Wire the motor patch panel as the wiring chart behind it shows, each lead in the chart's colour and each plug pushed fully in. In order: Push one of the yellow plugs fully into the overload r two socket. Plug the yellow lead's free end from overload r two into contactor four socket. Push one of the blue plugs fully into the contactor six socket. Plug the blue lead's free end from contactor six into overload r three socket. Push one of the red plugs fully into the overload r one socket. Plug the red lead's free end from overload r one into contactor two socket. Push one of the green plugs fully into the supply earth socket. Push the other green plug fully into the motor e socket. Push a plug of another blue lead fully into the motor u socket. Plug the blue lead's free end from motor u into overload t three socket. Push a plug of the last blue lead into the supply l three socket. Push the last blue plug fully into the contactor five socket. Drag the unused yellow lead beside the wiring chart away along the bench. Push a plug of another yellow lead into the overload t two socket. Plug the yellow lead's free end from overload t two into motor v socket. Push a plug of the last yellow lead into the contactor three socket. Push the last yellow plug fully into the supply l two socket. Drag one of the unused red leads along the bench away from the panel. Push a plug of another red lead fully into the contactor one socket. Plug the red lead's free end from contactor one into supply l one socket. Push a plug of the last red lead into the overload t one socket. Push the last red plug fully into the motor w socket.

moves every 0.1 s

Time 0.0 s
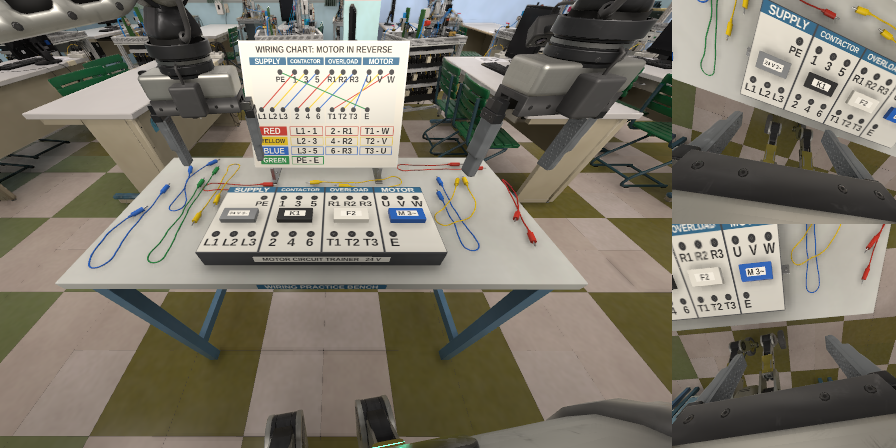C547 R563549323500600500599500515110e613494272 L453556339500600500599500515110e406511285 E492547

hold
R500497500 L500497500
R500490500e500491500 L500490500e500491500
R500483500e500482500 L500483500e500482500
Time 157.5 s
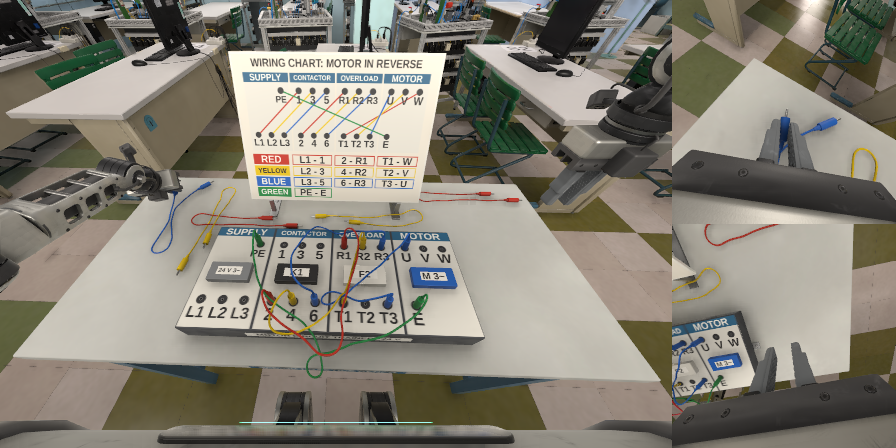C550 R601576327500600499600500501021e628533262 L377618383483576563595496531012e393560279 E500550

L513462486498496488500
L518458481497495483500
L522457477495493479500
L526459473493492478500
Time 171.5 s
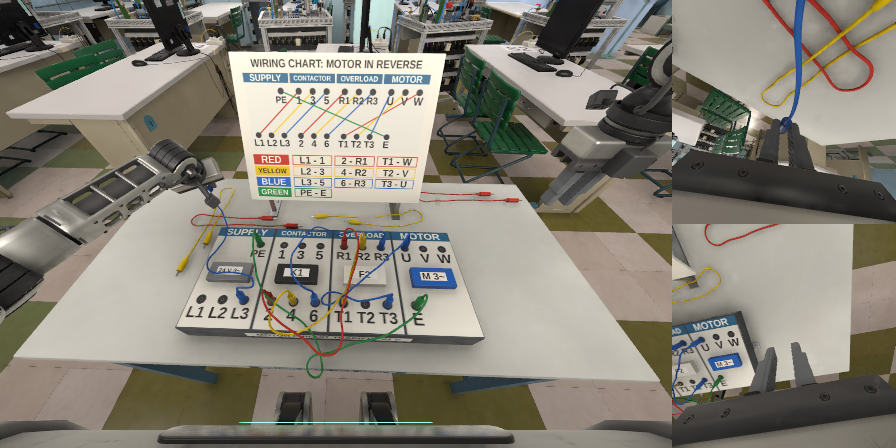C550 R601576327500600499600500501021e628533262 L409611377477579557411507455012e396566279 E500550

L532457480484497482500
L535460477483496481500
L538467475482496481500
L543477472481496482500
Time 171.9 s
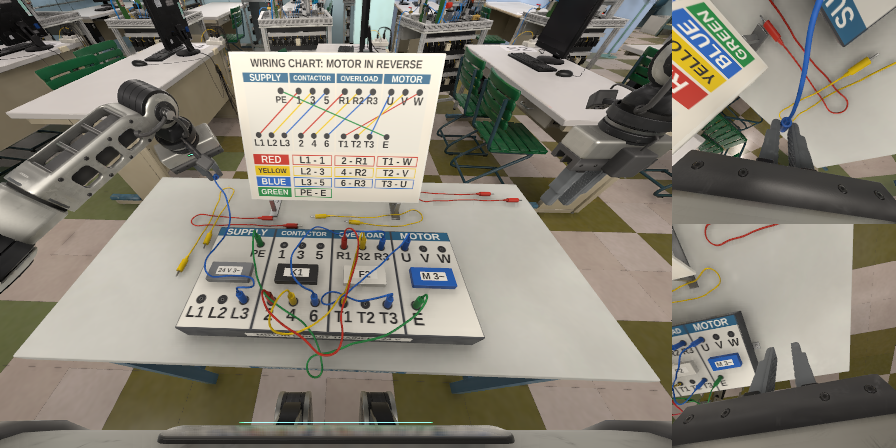C550 R601576327500600499600500501021e628533262 L423594368498593536417519447012e396559284 E500550

L548486470480496482500
L551494467480495483500
L552499465480495484500
L553500465479496485500
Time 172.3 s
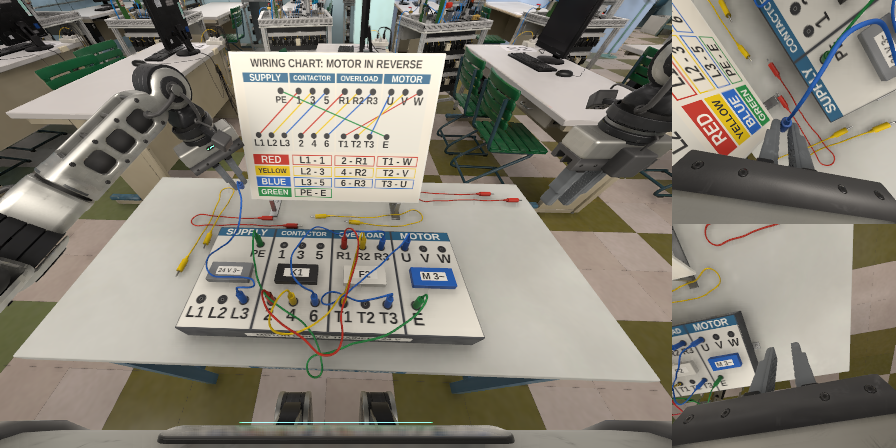C550 R601576327500600499600500501021e628533262 L447591353523597507427522435012e402560288 E500550

L554500465479496485500e514504509
L554499465478496486500e511500508
L552498465478496487500e512502507
L551500466478496488500
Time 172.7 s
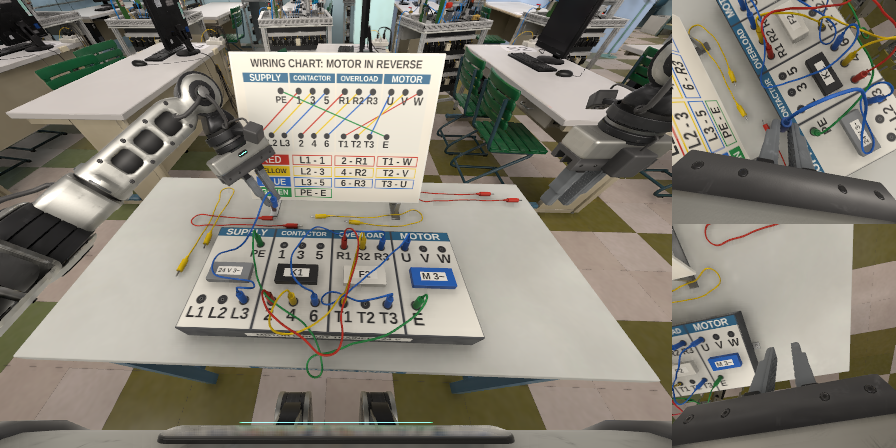C550 R601576327500600499600500501021e628533262 L470590338542588479435513425012e408562292 E500550

L549503468478496488500
L541511473480497490500
L530519480485498493500
L518527488490499496500
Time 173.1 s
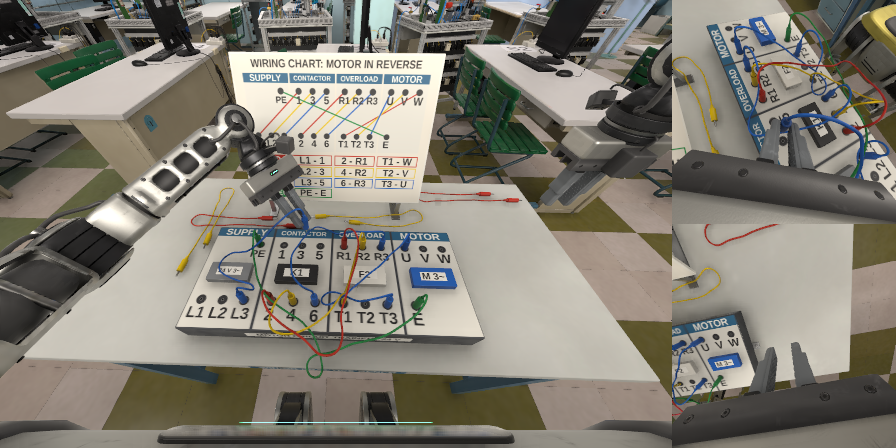C550 R601576327500600499600500501021e628533262 L485596328554574460439501421012e415569292 E500550

L509531495495499498500
L506527499
L507519500
L509511502
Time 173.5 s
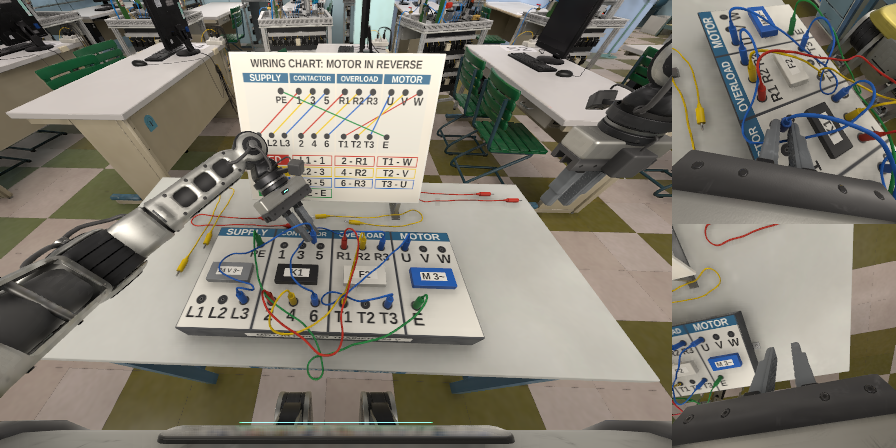C550 R601576327500600499600500501021e628533262 L488605327555572458439500421012e418573291 E500550

L509505503
L507501503
L505499501
L503499500
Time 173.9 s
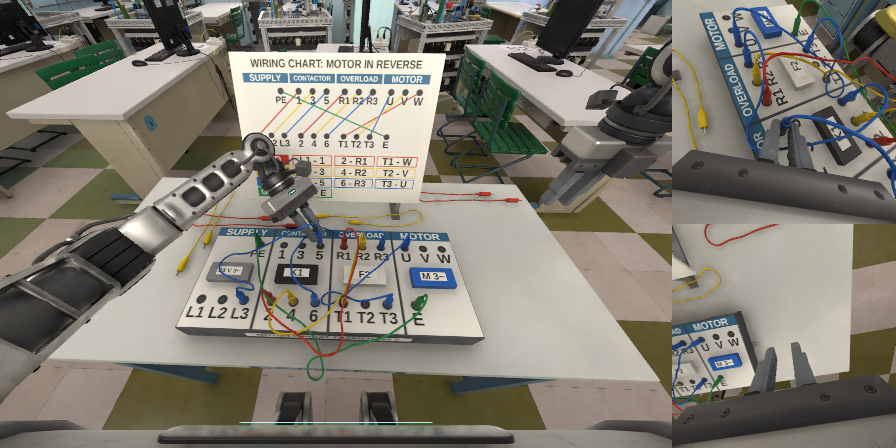C550 R601576327500600499600500501021e628533262 L491606328555572458439500421012e421574292 E500550

L501500500
hold
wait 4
L500502501501500501500
L500504501
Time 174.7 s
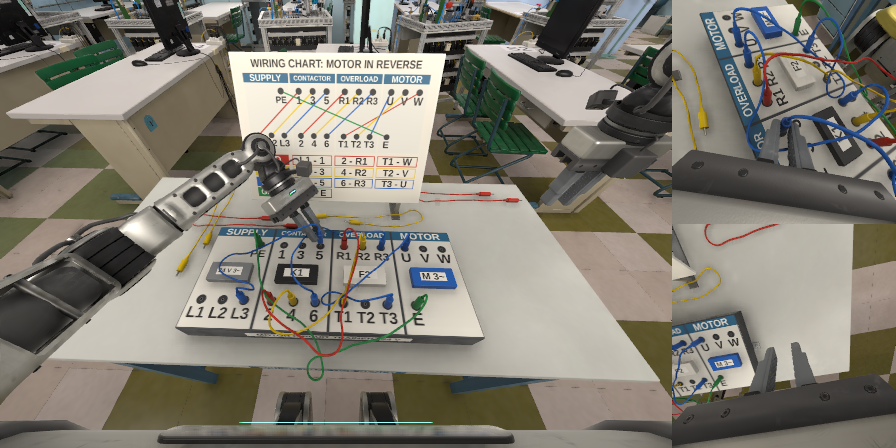C550 R601576327500600499600500501021e628533262 L492607328554573459439500420012e421574292 E500550

L501505500
L500506499
L500507500
L500509500
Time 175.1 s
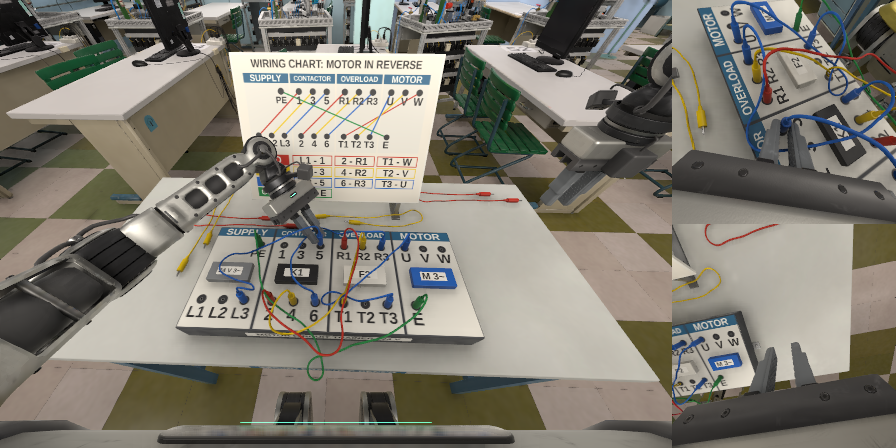C550 R601576327500600499600500501021e628533262 L492609328554573459439500421012e421574292 E500550

L501508500
L501510500
L501509500
L501511500
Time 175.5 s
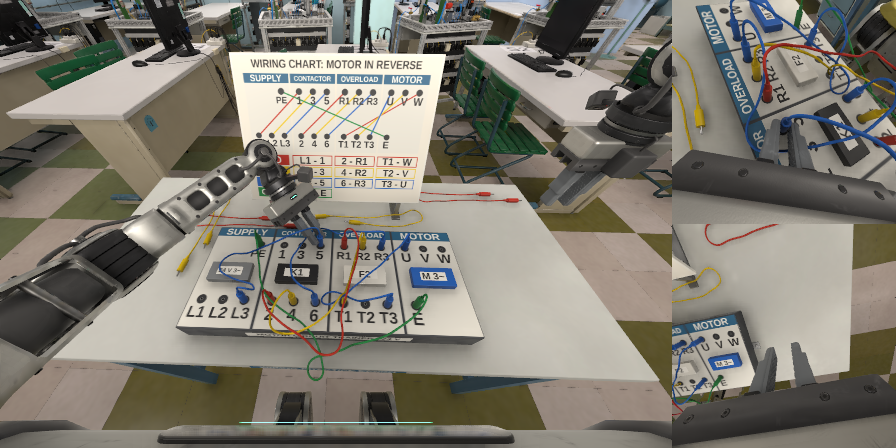C550 R601576327500600499600500501021e628533262 L492610329555573458439500421012e422575292 E500550

L501513500
L501515500
L501516500
L501517500
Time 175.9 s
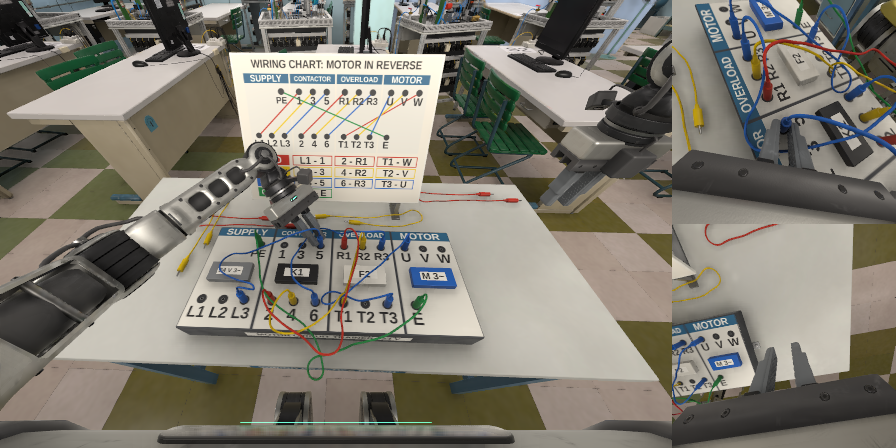C550 R601576327500600499600500501021e628533262 L492611329555572458439500421013e422575292 E500550

L501517500
L501519500
L500521500
L500522500
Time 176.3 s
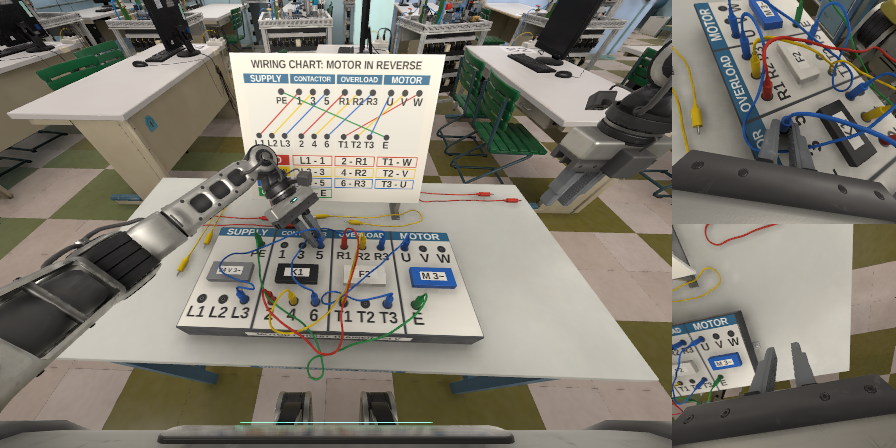C550 R601576327500600499600500501021e628533262 L492613329556571457439501421014e422575292 E500550

L501521500
L501523500
L500502501501500501500
hold
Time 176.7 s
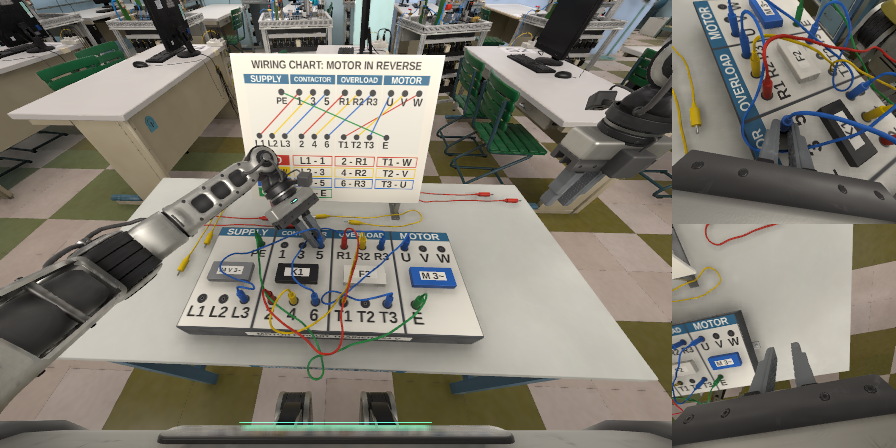C550 R601576327500600500600500501021e628533262 L492613329555571457439500421013e422575292 E500550

hold
hold
hold
hold
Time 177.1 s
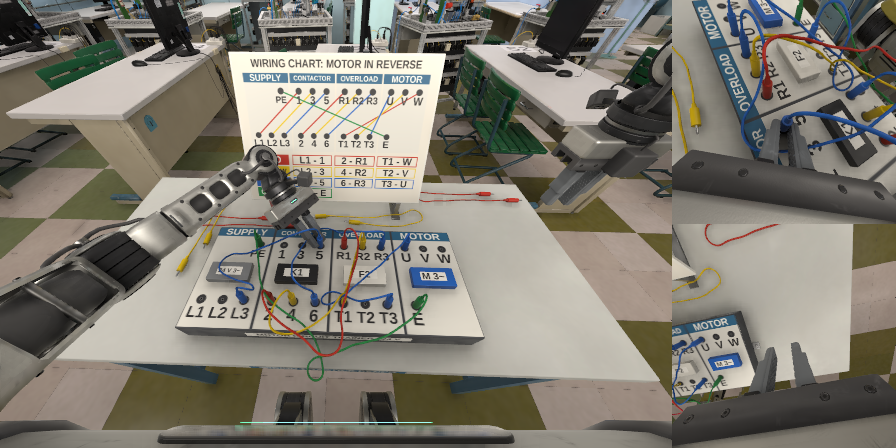C550 R601576327500600499600500501021e628533262 L492613328555572457438500421012e422575291 E500550

L501501500501499502500
R500501500 L501500500
hold
hold
hold
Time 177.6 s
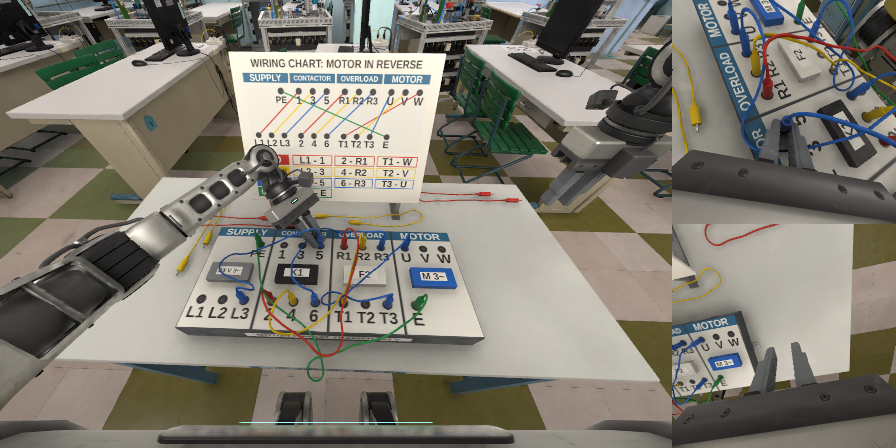C550 R601576327500600499600500501021e628533262 L492613328554573458439500421012e422575291 E500550

L501500500501500500510
L501500500501500500509
hold
hold
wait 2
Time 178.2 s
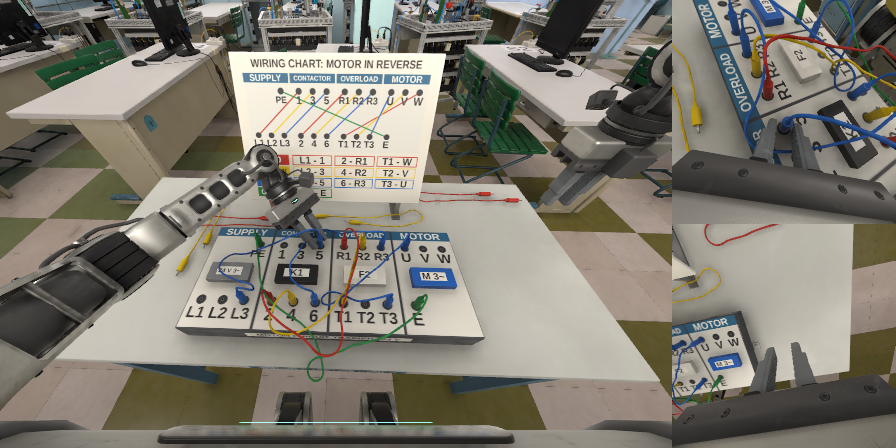C550 R601576327500600499600500501021e628533262 L492613328554573459439500421021e422575291 E500550

R496502505501500500500 L497497502
R491504511503500501500 L495494504
R483509521506501502500 L492488506501501500500
R475513530508502502500 L489483507502503499500
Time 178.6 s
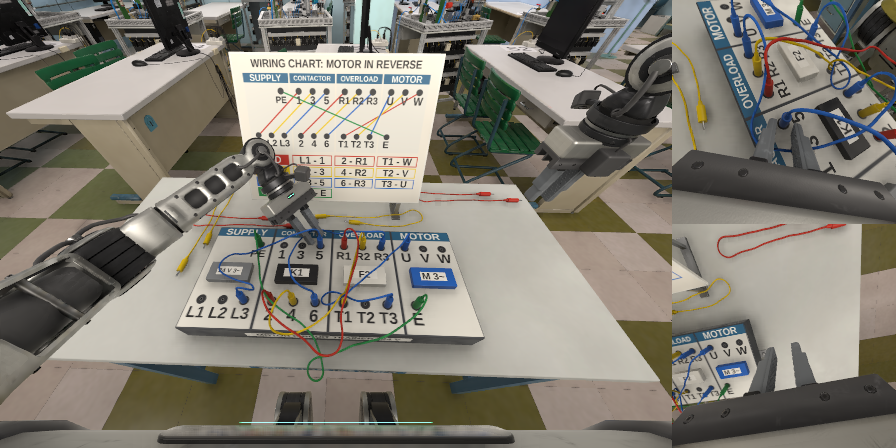C550 R596579334498600505600502500021e627534265 L489609330554574459438501421021e421574292 E500550

R468517537510502502500 L486478508505507498500
R465519541512501503500 L484477507509511496500
R465521542513501503500 L484478504514516494500
R466523542513502503500 L484480501517520493500
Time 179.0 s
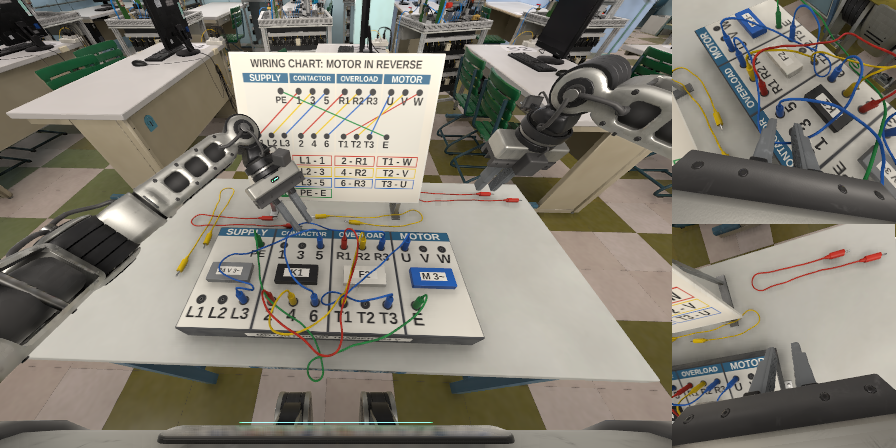C550 R581587351494597522600506499021e621538275 L483600332551577461425517436021e417569293 E500550

R468528539512502504500 L485481500518523493500
R472533534512502504500 L485481499518524493500
R479537526511501503500 L484483499518525493500e485486499
R485537519509501502500 L483485499518526493500e484485498
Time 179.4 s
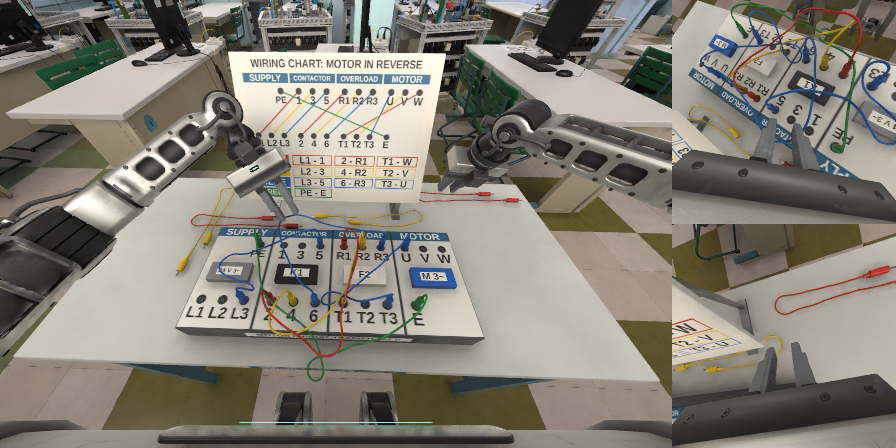C550 R571599363491593535599511498021e615545283 L477593332547581465413536468021e412564293 E500550

R491532511 L481489498518526493500e484487497
R496524505503500501500 L479493498517527494500e482486495
R499514502 L477495498516527494500e482487494
R500507500 L476496498516527494500
